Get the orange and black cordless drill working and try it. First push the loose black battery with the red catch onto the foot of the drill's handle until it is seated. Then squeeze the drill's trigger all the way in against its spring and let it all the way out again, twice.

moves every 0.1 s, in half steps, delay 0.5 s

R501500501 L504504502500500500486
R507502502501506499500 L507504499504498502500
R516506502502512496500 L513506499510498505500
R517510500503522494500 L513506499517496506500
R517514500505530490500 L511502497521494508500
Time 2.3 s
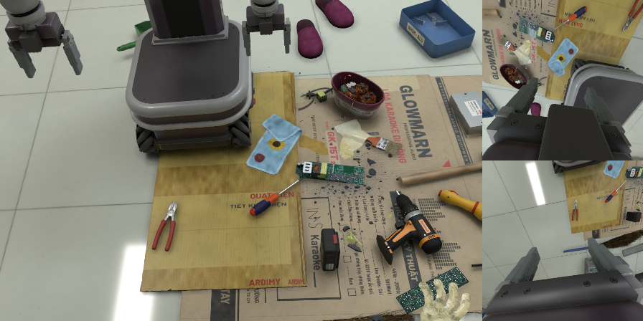C550 R386674461500600499600500498094e389565508 L500725528500600500400500503094e514604507

R514514500505534487500 L506498495524496511500
R511514500505534487500 L503492492525498512500
R511512500506532489500 L500490489522500512500
R510510499505526490500 L499490490518500510500
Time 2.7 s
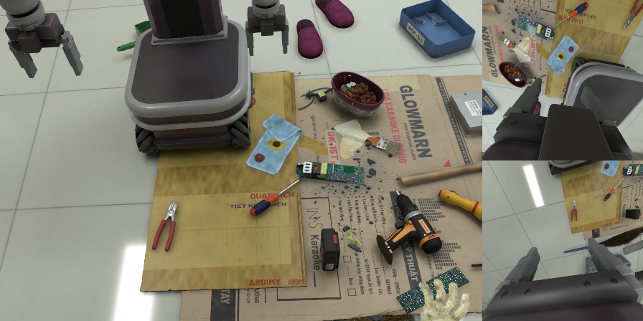C550 R387675461503600500599497490094e389566507 L501725528498600506400498502080e515603507

R509508497503522492500 L495490494515500510500
R510508499503522492500 L502488493515500508500
R511510498506526489500 L510484485514500506500
R516510496507532487500 L515484469510500505500
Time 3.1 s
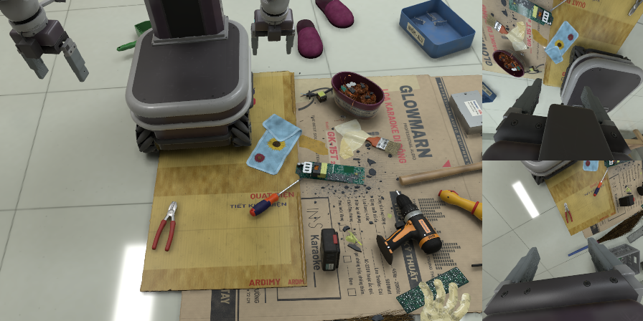C550 R390677461512599502593490466094e388569506 L503723526490597523400490499080e517601503

R517510495507534487500 L523490445499500501500
R517510492507534487500 L530498427489498497500
R517510492507534487500 L533500419485498495500
R516508491507534487500 L532498417483498494500
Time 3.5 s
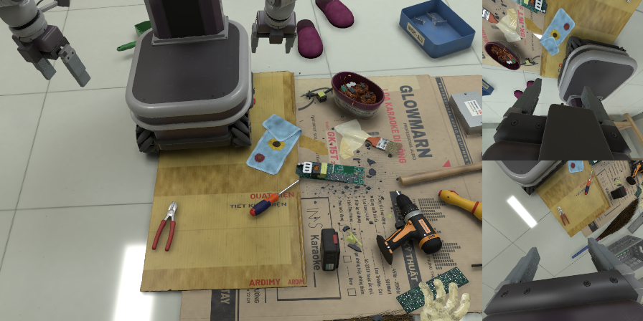C550 R391679461518598503587486452094e387570505 L502720525485593533401485497080e518600499

R516508491508534485500 L531494419482500495500
R517506489508534485500 L531490419482500495500
R516506488509532486500 L531488419482498495500
R515506486509532486500 L529486420483498497500
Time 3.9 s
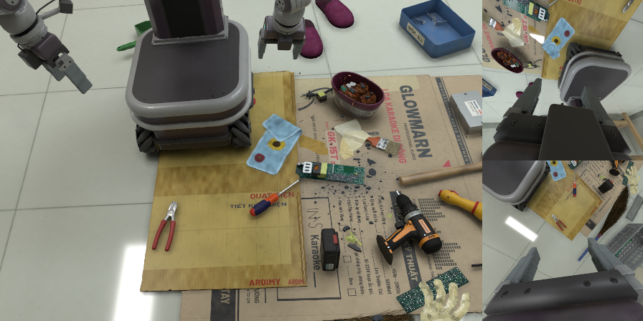C550 R395681459528596503570482431094e385573503 L507718513485594531401485497080e518597499

R513504485508534485500 L529482423483500497500
R515504486508534485500 L529480423482500495500
R513504485508532485500 L528476422482500495500
R512502483509532483500 L526474423483500497500
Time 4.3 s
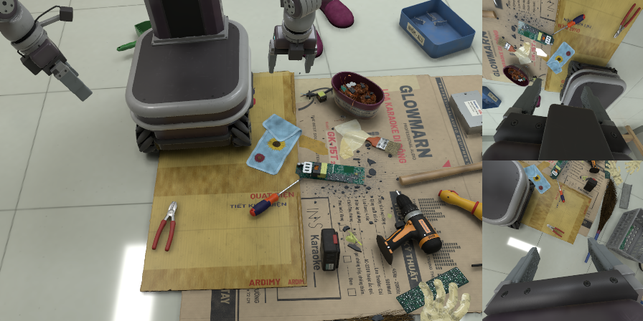C550 R398682457538593500549480415094e383576502 L514716496488598519401489498080e517595499

R510500482509532483500 L528472424482500495500
R510502482509532483500 L526470426480500497500
R510502482509532483500 L525466424480500497500
R511500479509532483500 L523462426482500498500
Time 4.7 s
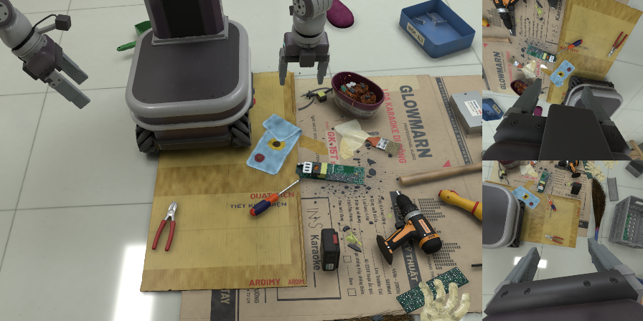C550 R400683454547588496525482405094e381579500 L519711479491599506400491499080e517593499

R506498478509532483500 L523460429483502497500
R505498476509532483500 L522458430483502497500
R505498476509532480500 L522456430480502497500
R503498477509530480500 L520454431480500497500
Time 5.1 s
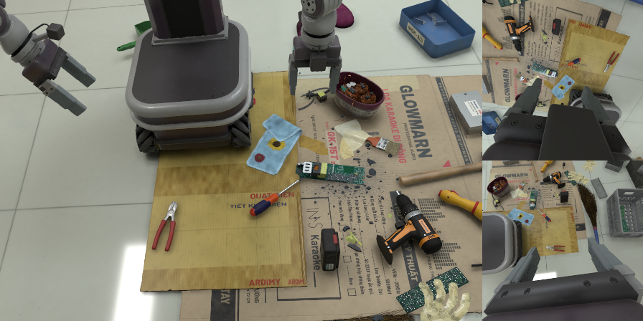C550 R402683450556582489500487401094e379582499 L524705463494600493400494500080e516591499

R502496479509530480500 L520452434480500497500
R501496477508528482500 L517452440483502497500
R500498483506522486500 L514462454487502498500
R500498489505514490500 L509476469490502498500
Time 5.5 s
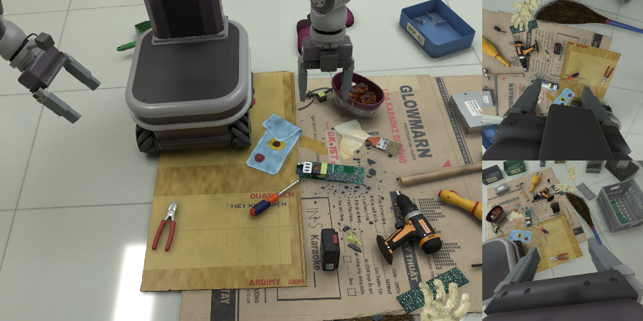C550 R404683444563575480473498404094e377585498 L529694446497598479400497502080e516588499

R502498496502508496500 L508490485494500500500
R501500499
hold
hold
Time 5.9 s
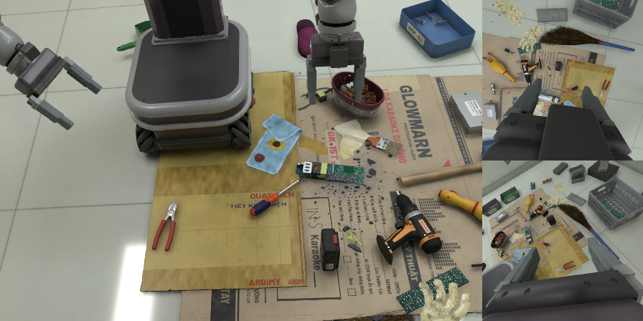C550 R403682439568568472455508411094e375588498 L532684433499595468400499503080e515587499

hold
hold
R506502503 L504506502
hold
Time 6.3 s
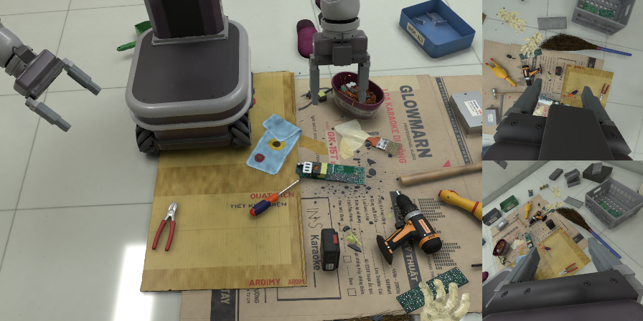C550 R403682439568567470452510413094e375588498 L533682431499594466400500503080e515587499

hold
hold
hold
R501502501 L503506500
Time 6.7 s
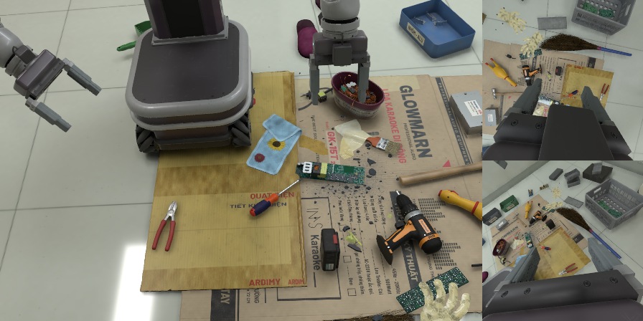C550 R403682439568567470452510413094e375588498 L533683432499594466400500503080e515587499

R501508501e477514499 L503510500e477480499
R501516501e477522499 L503518500e477486499
R501522501e479530501 L503524500e479494501
R503526500e479536501 L503530500e479500501
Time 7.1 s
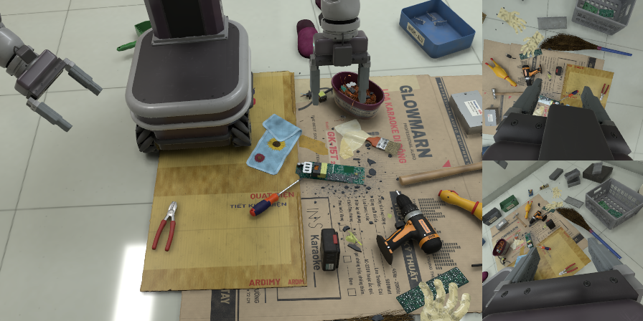C550 R404682439568567470452510413094e375588498 L533683432499594466400500503080e515587499

R504534502e479542501 L503538500e479506501
R503540500e479546501 L503542500e477510499
R501546501e477552499 L503548500e477516499
R501552501e477558499 L503554500e479520498
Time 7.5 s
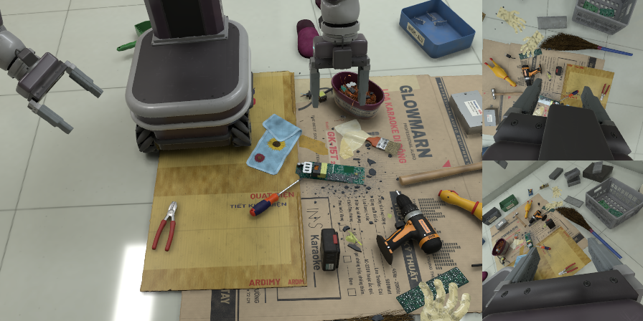C550 R404685439568567470452510413094e375591498 L533686432499594466400500503080e515590499

R501548501e479556501 L503552500e479518498
R501542501e479550501 L503544500e480512499
R503540503e480546499 L503540500e479510501
R503540503e480546499 L503540500e479510501
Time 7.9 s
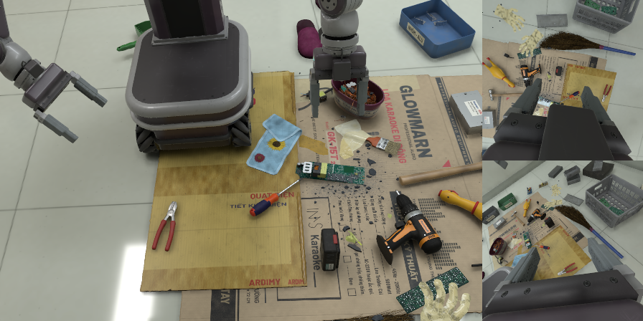C550 R404692439568567470452510413094e375597498 L533693432499594466400500503080e515596499

R501542501e480548499 L503544500e479514501
R501542501e482550501 L503546500e479514501
R501540501e482548501 L501544499e479512501
R503538500e482546501 L501540501e480510499
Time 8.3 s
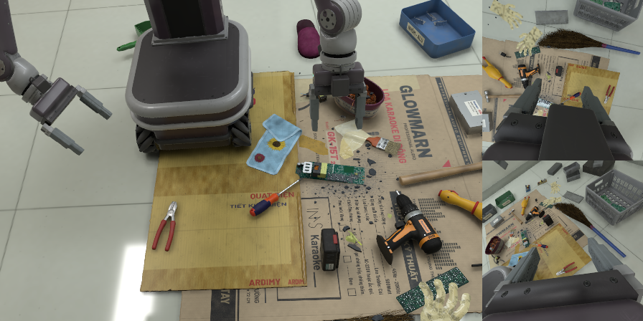C550 R404701439568567470452510413094e374606497 L533703432499594466400500503080e515605499

R501540501e482546501 L503540500e480510502
R501542501e482550501 L503544500e482514501
R501538501e482546501 L503542500e482512501
R501538501e483544500 L503540500e482510501
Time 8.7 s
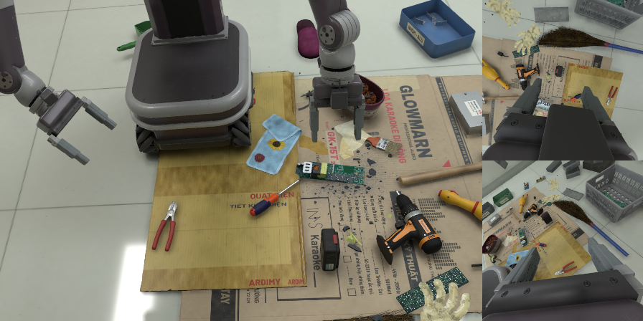C550 R404710439568567470452510413094e374615497 L533711432499594466400500503080e515614499

R501540501e483546500 L503540500e482510501
R501538501e483544500 L501540501e482510501
R503536500e483544500 L500540500e482510501
R501536501e483544500 L500538500e482510501
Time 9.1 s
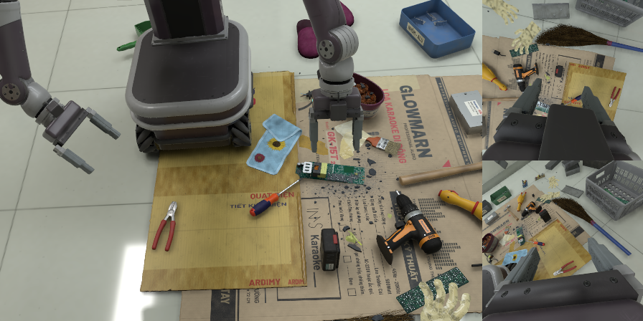C550 R404719439568567470452510413094e374624497 L533720432499594466400500503080e515622499

R501538501e484544501 L503542500e482512501
R501540501e483546500 L503542500e483512502
R503538500e484546501 L503542500e483512502
R501538501e484546501 L503540500e483510502
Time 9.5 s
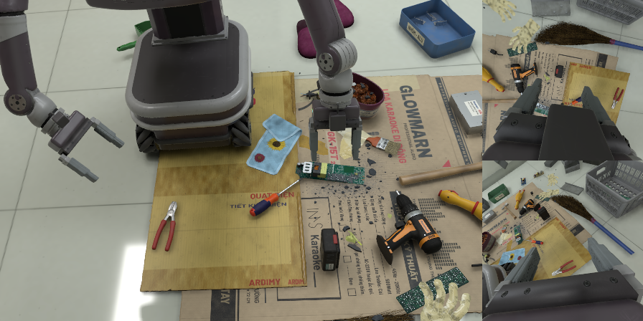C550 R404728439568567470452510413094e374633497 L533728432499594466400500503080e515632499

R501534501e484542501 L501538501e483508502
R501538501e483544500 L501540501e483510502
R501540501e484546498 L503540500e483512502
R501542501e483548500 L503542500e483514502
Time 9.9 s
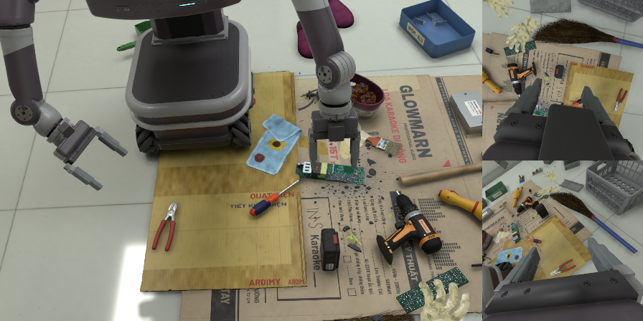C550 R404735439568567470452510413094e374639497 L533736431499594466400500503080e515638499

R500542500e484550501 L501546501e484516501
R501538501e484546501 L500542500e483512502
R501536501e486542500 L500540500e483512502
R501540501e486546500 L503540500e483514502
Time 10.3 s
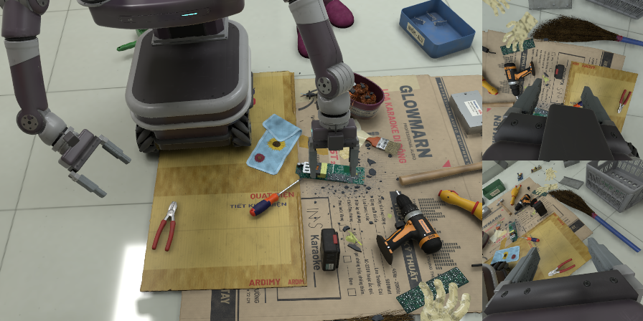C550 R404742439568567470452510413094e374647497 L533743432499594466400500503080e515646499

R501544501e486550500 L503546500e486518502
R501542501e486550500 L503546500e486516502
R500540500e486546500 L500542500e484514501
R500538500e486544500 L500540500e486512502
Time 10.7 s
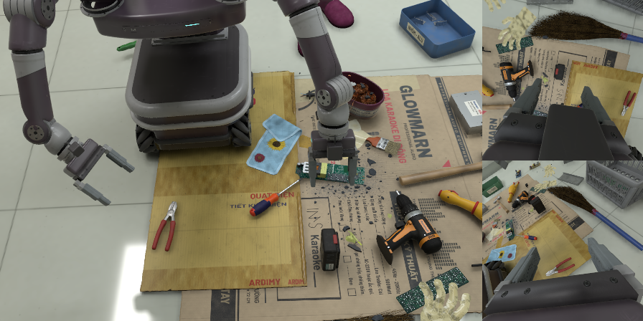C550 R404751439568567470452510413094e374656497 L533752431499594466400500503080e515654499

R501538501e487544501 L501540501e486512502
R501536501e487544501 L501540501e486512502
R501538501e489544500 L503540500e486514502
R501542501e487548498 L501542499e486516502
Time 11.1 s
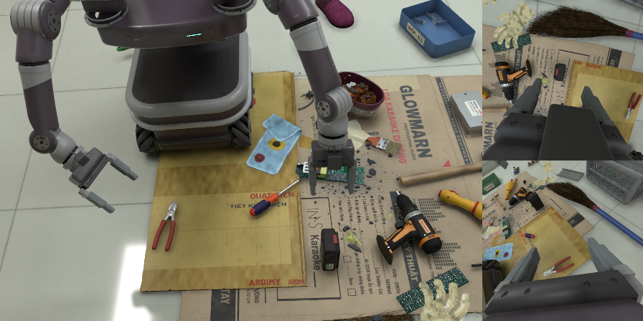C550 R404759439568567470452510413094e374664497 L533760432499594466400500503080e515663499

R501542501e487548498 L501544501e486516502
R500542500e489548500 L501544501e486516502
R500540500e489546500 L503542500e486516502
R500536500e489542500 L501538499e486514502
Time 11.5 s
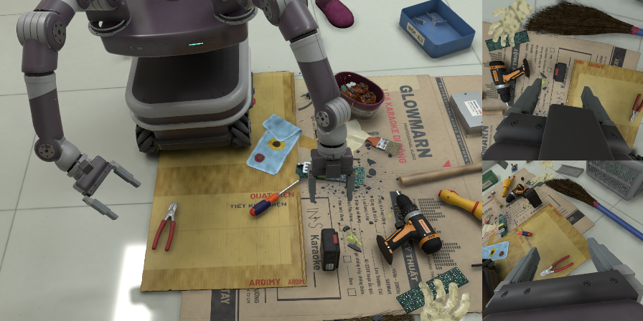C550 R404767439568567470452510413094e374672498 L533768432499594466400500503080e515670499

R501528501e489536503 L500530500e486508505
R501522501e489530503 L500524500e486500505
R501516501 L501518501e487492504
hold
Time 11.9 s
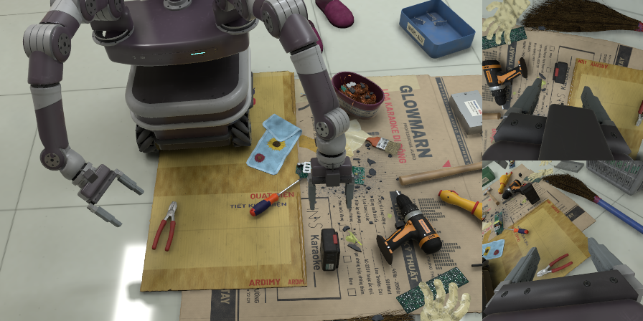C550 R404777439568567470452510413094e373683497 L533778432499594466400500503080e514681499

hold
L501504499
hold
hold
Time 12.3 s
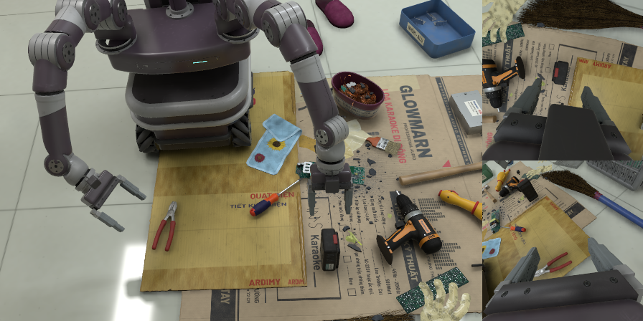C550 R404781439568567470452510413094e373687498 L533782432499594466400500503080e514686499

hold
R501508501e489514500 L501508501e487482504
R501522501e489528500 L501522501e487496504
R500538500e489544500 L500540500e489514503
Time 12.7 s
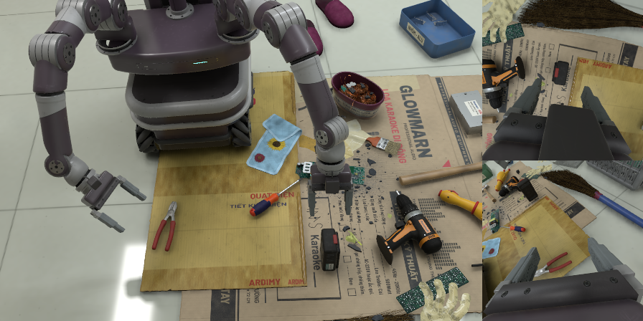C550 R404782439568567470452510413094e373688498 L533783432499594466400500503080e514686499

R500550500e489554497 L501552499e487524501
R500554500e489558497 L501556499e489526500
R501546501e490550498 L501548501e489520503
R500536500e490542501 L500540500e487514504
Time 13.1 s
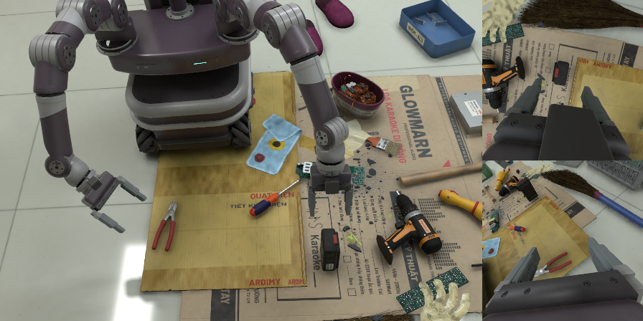C550 R404783439568567470452510413094e373688498 L533784432499594466400500503080e514687499

R500524500e491532503 L500528500e487506507
R500510500
hold
hold
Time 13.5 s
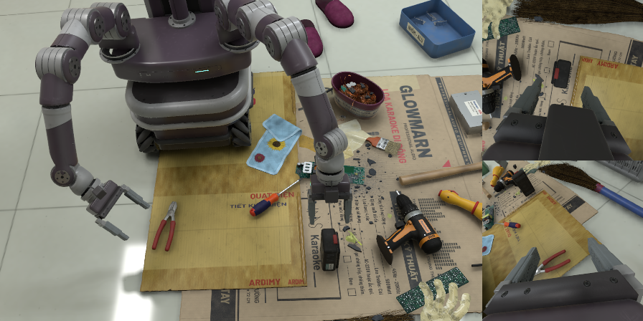C550 R404793439568567470452510413094e373698497 L533794431499594466400500503080e514696499

R501504501
hold
L501510499
L504526493
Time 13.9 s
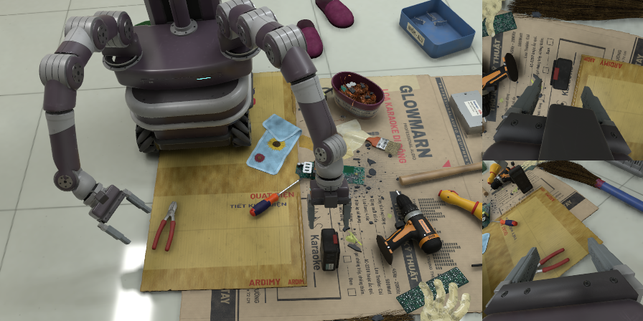C550 R404797439568567470452510413094e373703498 L533798431499594466400500503080e514702499

L507544487
L508558482
L506562480500500497500
L503560480
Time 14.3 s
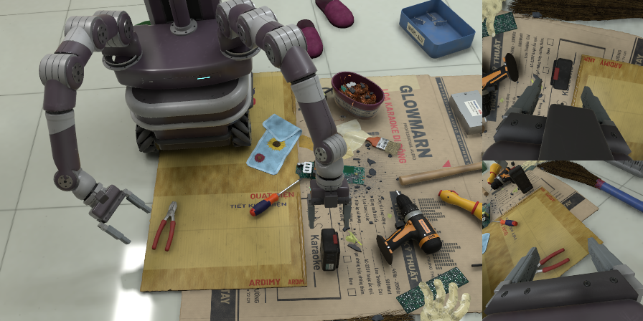C550 R404797439568567470452510413094e373703498 L533798431499594466400500503080e514701499

L502556479
L502556479
L501550480
L502540484
